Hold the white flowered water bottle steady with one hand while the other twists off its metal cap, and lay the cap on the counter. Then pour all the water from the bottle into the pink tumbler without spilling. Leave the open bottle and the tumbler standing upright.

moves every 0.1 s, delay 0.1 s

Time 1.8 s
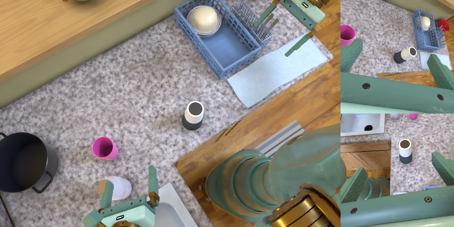C573 R569665351438563453435493576110e665668369 L473663258496555583589465528110e515690191

hold
L499505495501498502500
L498513488502496505500
L497523481503494508500
R501499499 L496530476504492510500
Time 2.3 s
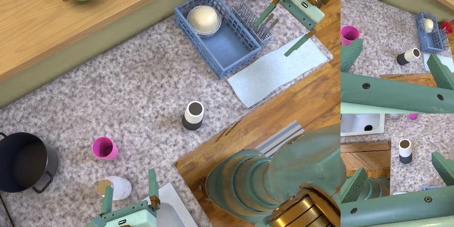C573 R569665351439563453435494576110e665668369 L473667255490554584590469531110e518693191

L496535473505492511500
L497539472504492511500
L497541472504492510500e548527510
L496542473504492510500e545524515
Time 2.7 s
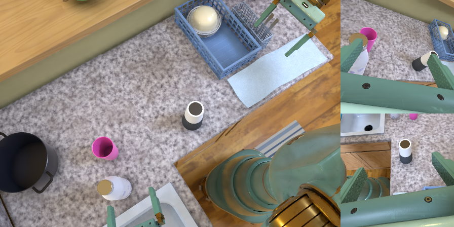C573 R569665351439563453435494576110e665668369 L471682243472545585590481539110e537705191

L496543474504493509500e541519516
L496543474503493509500e537514516
L495544476503493509500e532512517
L494544480503492509500e526511519
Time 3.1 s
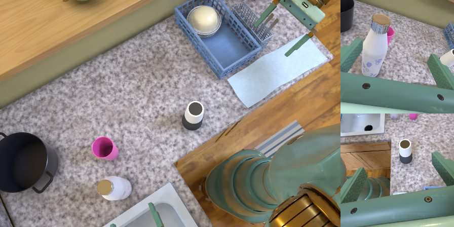C573 R569665351438563453435494576110e665668369 L470701232458536583587491548110e555713197

L491540488504492509500e517510522
L488534497504493509500e509509525
L490523502502495506500e503507520
L495511502e501503510
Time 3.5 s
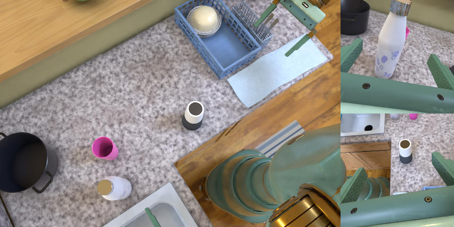C573 R570665351438563453435493576110e665668369 L466717228446525580583499556110e562717206

L499502500500499500500e500501502
hold
hold
R500502500e503498502 L500502500e505498487
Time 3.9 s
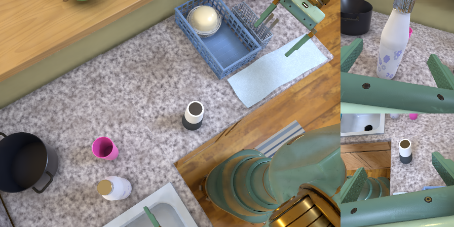C573 R570665351438563453435494576110e665668369 L465718228444524580582500557110e562718209

R500510500e507499504 L500509500e511498468
R501518500e509504505 L500517499e513500458
R501524499e508510505 L501523499e511502459
R500526500e507513504 L501526499e507502465
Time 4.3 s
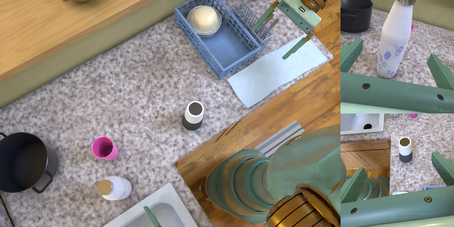C573 R570671351439563453435494576110e667669371 L465723228445525579582500557110e566718198

R500524500e506513504 L500525500e504502470
R500518500e504511504 L500519500e502502474
R500510500e502507504 L501510499e501499477
Re501501502 Le500495485
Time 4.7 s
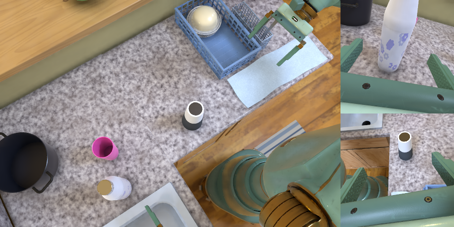C573 R569680351439563453435494576110e670674372 L465733228444525579582500557110e568719185

hold
hold
hold
L498501502
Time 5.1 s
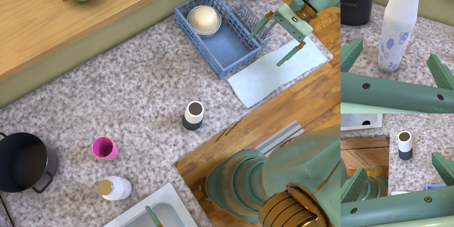C573 R569680351438563453435493576110e670674373 L465733228444524580582500557110e568718181

L491506511
L484511522
R500500500 L478514531
L475514535
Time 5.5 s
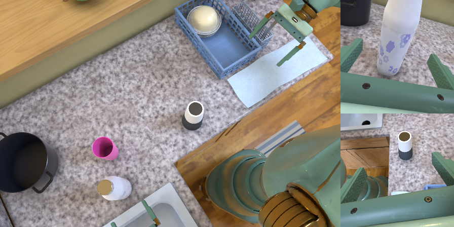C573 R570680351438563453435493576110e670674373 L460736234445524580582500557110e564720183

L475514536
L476512535
L478510531
L481508526
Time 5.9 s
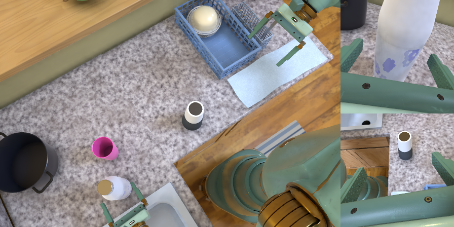C573 R570680351438563453435493576110e670674373 L450741249445524580582500557110e552724191

L485507521
L489505516
L495503509
hold
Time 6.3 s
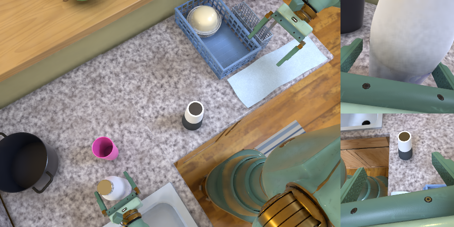C573 R569680351438563453435493576110e670674373 L444744258445524580582500557110e545726197

hold
L500499499
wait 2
L500500500500500500460
L500499500500500500460
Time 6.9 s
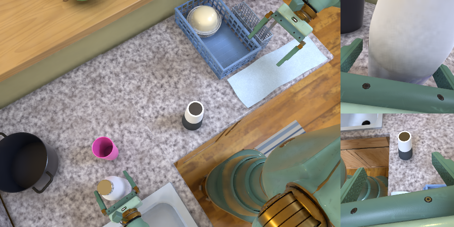C573 R569680351438563453435494576110e670674373 L443744258444524580582500557110e544726197

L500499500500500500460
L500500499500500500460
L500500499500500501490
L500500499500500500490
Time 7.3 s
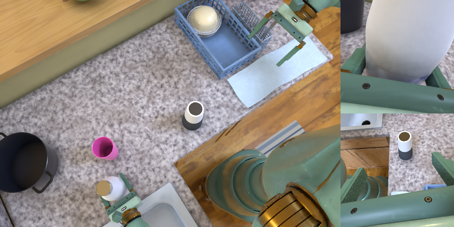C573 R570680351438563453435494576110e670674373 L443744258445524580582500557079e544726197

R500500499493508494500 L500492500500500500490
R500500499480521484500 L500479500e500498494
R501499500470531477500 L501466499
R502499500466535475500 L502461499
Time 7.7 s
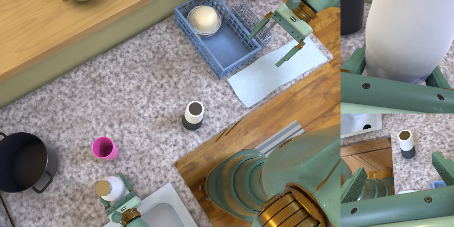C573 R569680351439564453446510584110e670674373 L443741258444524580582500557080e544725196

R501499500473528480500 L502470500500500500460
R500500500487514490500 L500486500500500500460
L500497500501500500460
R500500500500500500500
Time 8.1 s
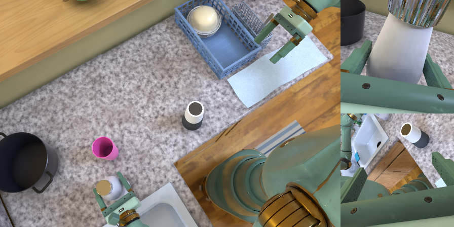C573 R570680351438563453487551585110e670675373 L444729258444524579582500557082e543722191

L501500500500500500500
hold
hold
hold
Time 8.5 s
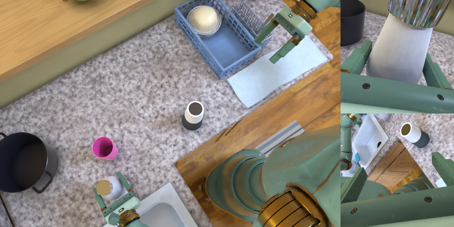C573 R570680351438563453487551585110e670675373 L444729258444524580582500557081e543722192

L500500500500500500490
L500500500500500500533
hold
hold
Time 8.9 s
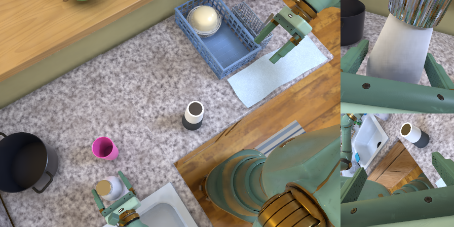C573 R570680351438563453487551585110e670675373 L444729258444524580582500557107e543722192

hold
L500502499
L500511499
L500520500
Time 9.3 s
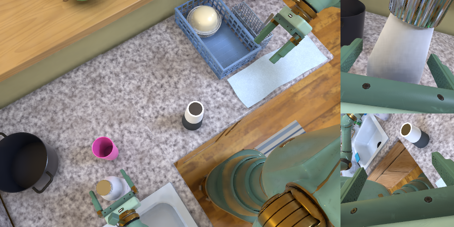C573 R570680351438563453487551585110e670675373 L444729258444524580582500557110e543722192

L500524500
L499525500
L499524500
L500520500
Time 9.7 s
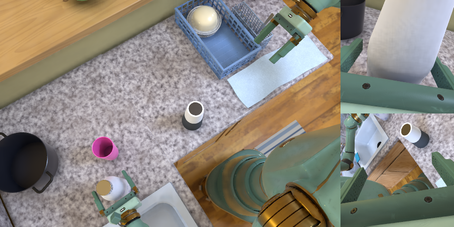C573 R570680351438563453487551585110e670675373 L443739258444524580582500557110e544725195

L500511499
hold
hold
hold
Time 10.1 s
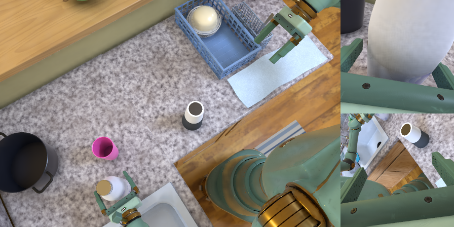C573 R570680351438563453487551585110e670675373 L443744258444524580582500557110e544726197

hold
L500499500500500500460
L501499500500500500460
L501500500500500501460
L500500499500500500490
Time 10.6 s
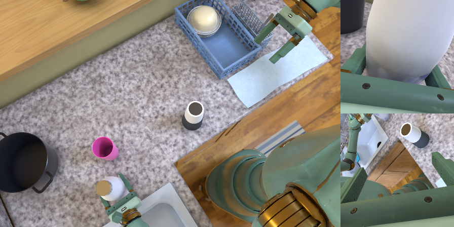C573 R570680351438563453487551585110e670675373 L443744258444524580582500557079e544726197

R500500499496504497500 L500496499500500500490
R500500499484517487500 L500484499500500500490
R501499499472529478500 L500470499e498494491
R501499500467534475500 L501461500e496492489
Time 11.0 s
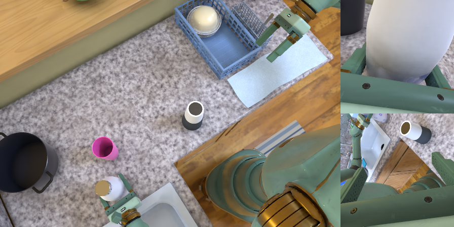C573 R569680351439564453507564577110e670675373 L443740257444524579582500557079e544725196

R501500500470531478500 L502464500
R501500500483518487500 L501478500
R501500500494506495500
hold
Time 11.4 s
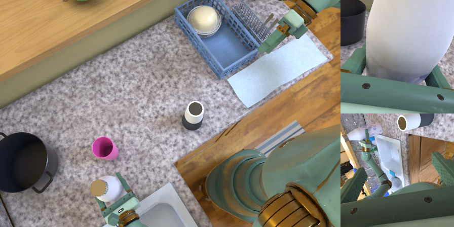C573 R569680351438563453547577542110e669676372 L443729258444524580582500557079e543722191

hold
L501498500
hold
R501499499
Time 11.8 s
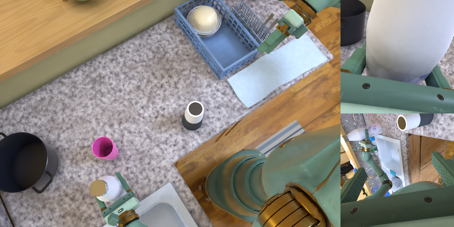C573 R569680351439563453548577542110e669676372 L443729258444524580582500557079e543722192

hold
R502499500
hold
hold
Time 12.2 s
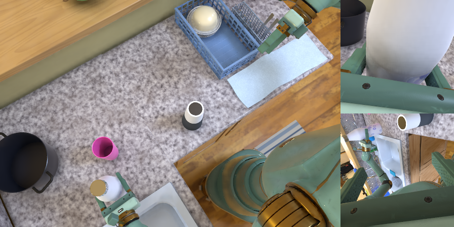C573 R570680351439563453547577542110e669676372 L443729258444524580582500557079e543722192

R501500500491510493469 L509496507500504500500
R500500500481520485500 L519494515500508500500
R501499500476525482500 L526493522500511500500
R501499500476525482500 L530493527499512500500
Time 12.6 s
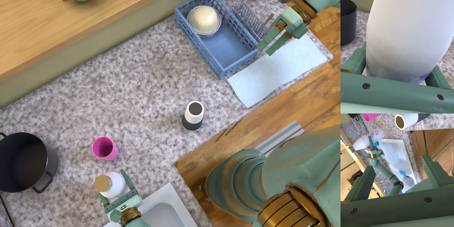C573 R569680351439563453564575518079e669676372 L448728262450524583586500551079e543722191

R501500500476525482500 L532494530498513501500
R499500498477524482500 L533496531497513503500
R492499492484517485500 L534497529495513505500e499499499
R484498484492510489500 L535498528493512506500
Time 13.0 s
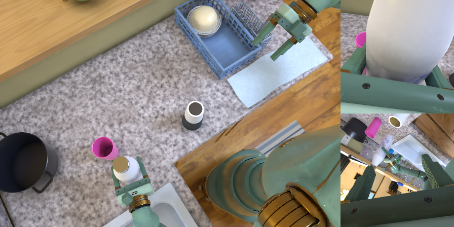C573 R569680350439564453579554470079e669677372 L461727275465526590594504535079e543721189

R476496478496508490500 L537499527492511507500
R470495473496508489500 L539499526492511507500
R466493470496509488500 L541499525491511507500
R464492468496510488500 L542499524491511506500
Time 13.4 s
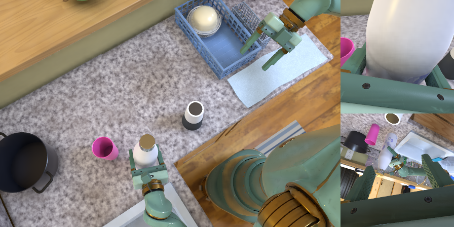C573 R558679341444570455582538457079e656674373 L477727286477534591597517518079e542719188

R464492467496511488500 L542499522491511506500
R464494467496511487500 L543499521490511506500e490497502
R466496469496512487500 L542499519490511506500
R469499471497512488500 L540498518490510505500
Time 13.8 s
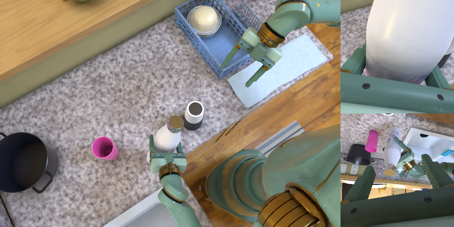C573 R543676327451577459580520443079e636666368 L494727296487546588596527500079e538717187

R474504475497512489500 L535499515490510505500
R478507480497511490500 L529498512491509504500
R484510486498510491500 L522499509492508503500
R490510491499508493500 L515498506493506503500
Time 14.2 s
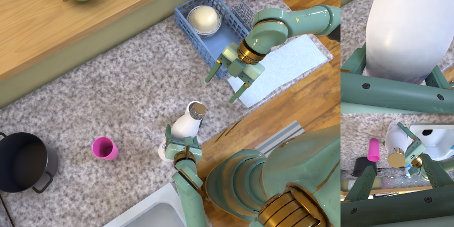C573 R532678317458583463571504430079e620660360 L508727302495558582593532483079e530715190

R496507495499505496500 L508498502496504502500
R499502498 L503498500
hold
hold
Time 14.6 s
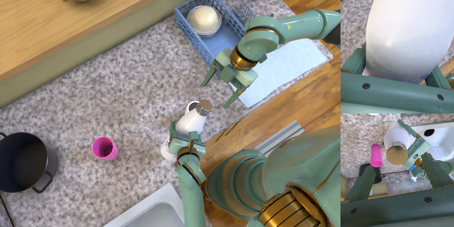C573 R530681315461585464566500425079e616659357 L510727304498561579592533477079e525713192

R495509496
R490520492e491515492
R488524489
R489522489
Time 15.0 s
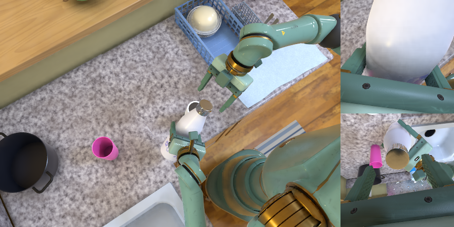C573 R527686313461585464567500425079e615662356 L510727304498561579592533477079e525713192

R491520491
R493516493
R496509496
hold
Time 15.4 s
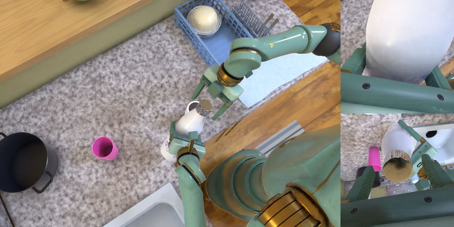C573 R523694310461585464567500426079e611667352 L510727304498561579592533477079e525713192

hold
L501498499499500501500
hold
hold
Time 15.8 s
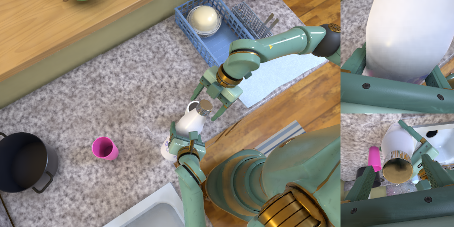C573 R523694309460585464567500425079e611668352 L510727303497562578592533477079e525713192

R501499500500500500460 L500499500
R501499500500500500460
R501500500500500500460
R501500500500500500460
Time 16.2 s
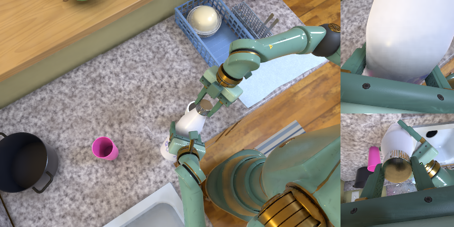C573 R523694309460585464567500425044e611668352 L510728304497562578592533477079e524713192

R501500500502497501490
R501499500509481508490
R501499500517464515490
R501499500521455519500
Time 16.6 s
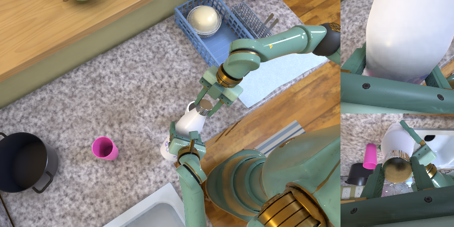C573 R523694310460585464578510438044e611667352 L510728304496562579592534478079e525714192

R501499500522453520500
R501499500522453520500
R501498500522454520500
R501499500521454519500
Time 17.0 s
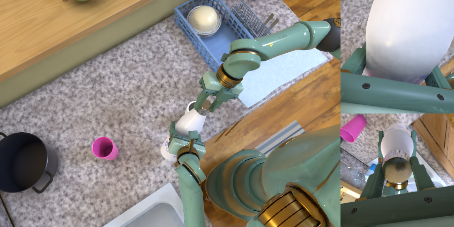C573 R523694310460585464589545507044e612663353 L510728304497562578592532477079e524713192

R501498500521454519500 L501498499
R501499500522454520500
R501498500522454520500
R501499501521454519500
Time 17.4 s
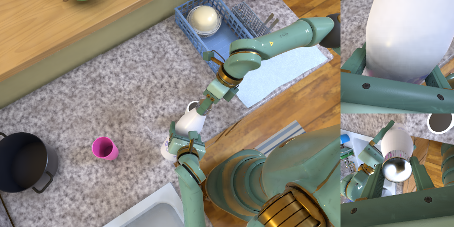C573 R523694310460585464547552571044e613659354 L510727304497562579592532478079e524713192

R501498501521454519500 L501498499500501501500
R501498500522454520500
R501498500522454520500
R501499500522454520500
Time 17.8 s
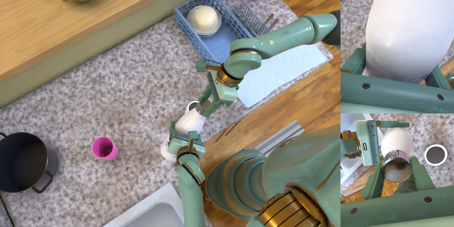C573 R523694310460585465477528593044e613656354 L510727304498562579592532477079e524713192

R501499501521453519500e500498500
R501498501521453519500
R501498500521454520500
R501498500522454520500
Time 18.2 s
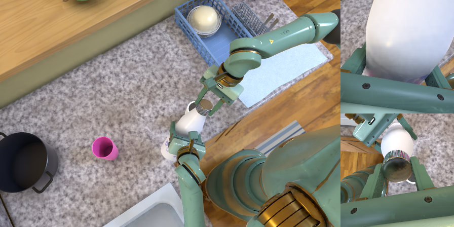C573 R523694310461585464420488559044e613655355 L510727304498562579592532477079e524714192

R501498500522454519500
R501498500521454519500
R501498500521454520500
R502498500521454520500
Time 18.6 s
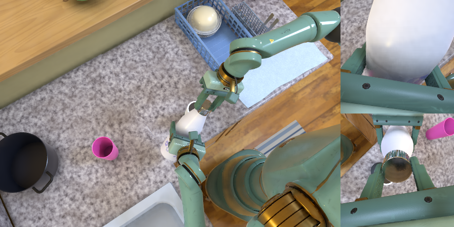C573 R523693310460585464411455491044e613653355 L510727304498562579592533477079e524714192

R502498500522454520500
R502498500522454519500
R501498500520457518500
R501499500512472511500
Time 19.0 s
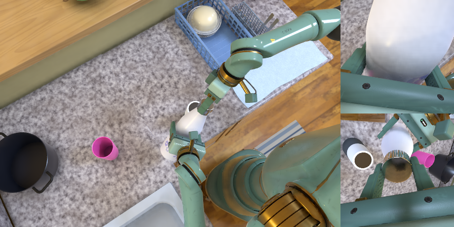C573 R524693310460585465455448427044e614651355 L510727304498562579592533477079e524713192

R501499500505489504500
hold
hold
R505491503
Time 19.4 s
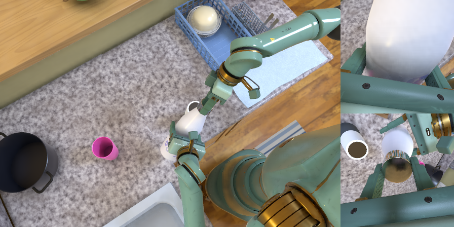C573 R524693310461585465471452417044e614650355 L510727304498562579592533477079e524714192

R509482507
R514475513498503499500
R518474518498506497500 L500498499500499500500
R522483524499508493500 L497495500501498498500
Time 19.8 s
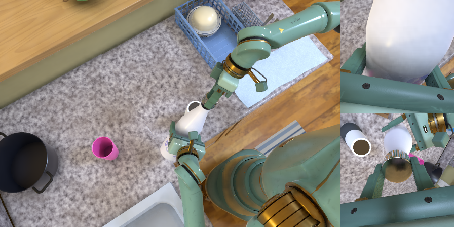C573 R528685314460585465468451419044e617647357 L510727304498562579592533477079e524714192

R523497529501510490500 L493491500503498495500
R523516532504510487500 L489488500505497493500
R522531532505510486500 L486486499506496492500
R519541530506509487500 L485485499506496491500
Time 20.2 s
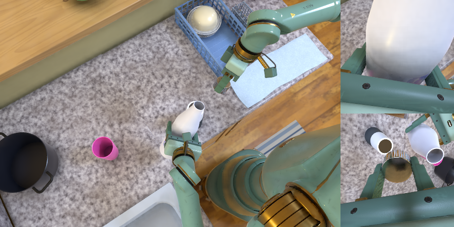C573 R537687326469591472451459423044e624642361 L507724304500557582595526482079e525714192

R516546526506508489500 L486485500507495490500
R514549522505507491500 L486486500507495489500
R513550519505507492500 L486486500506495489500
R511550517505507492500 L487487499506495489500
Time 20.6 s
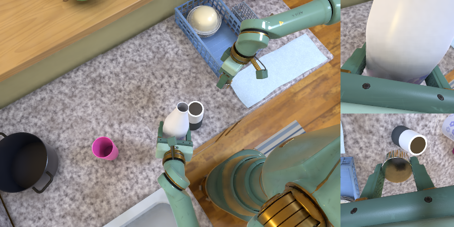C573 R543707337480596482437473427044e625647362 L500718304503548587599511491079e527716193

R509551515505506493500 L488489499506495489500
R508552513505506493500 L489490499506495488500
R508552512505506494500e493528496 L490491499506494488500
R507552511505506494500 L491492499506494488500
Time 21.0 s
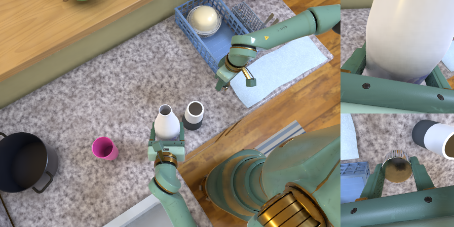C573 R547729344490599490428486432044e622655362 L495714303504540592600494498079e528719196

R507552510505505494500 L491493499506495488500
R506552509505506494500 L492495498505495488500
R505551507505506495500 L493496498505495488500
R504548505504504497500 L494497498505495488500e510510509
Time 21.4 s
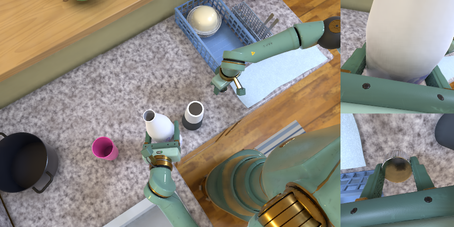C573 R549751348498600497422497438044e618668358 L491712303503531595597476505079e532722198

R503544504 L495497498504495488500
R502537503 L497499498504496488500
R501530501 L498500498504496489500
R500523500 L498500498503496491500
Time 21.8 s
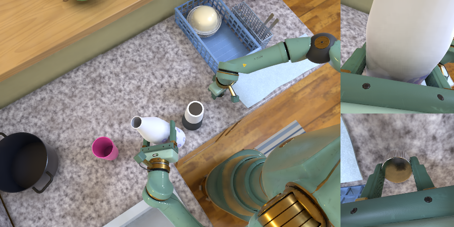C573 R550769350500600499420500440044e615680352 L489712302502524597591459509079e536725201

R500517500 L499500498502497492500
R501509500
hold
hold
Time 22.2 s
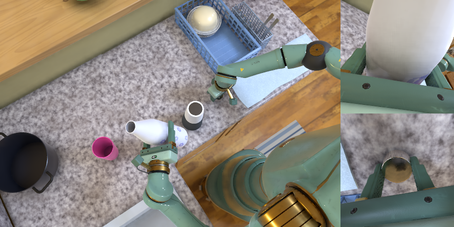C573 R550775350500600500420500440044e614685349 L489713302500522598586451511079e539727203

L500499500500500499500
R501501500
R501503500
R501505500 L501498500
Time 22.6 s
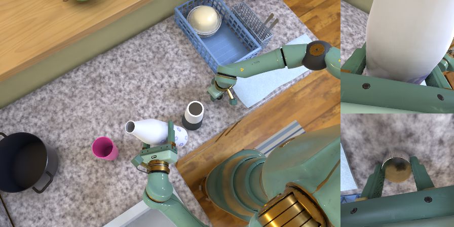C573 R550775350500600500420500440044e614685349 L489713302500522598586450511079e538727203

hold
hold
hold
R501503500500500500535 L498504500501500495500
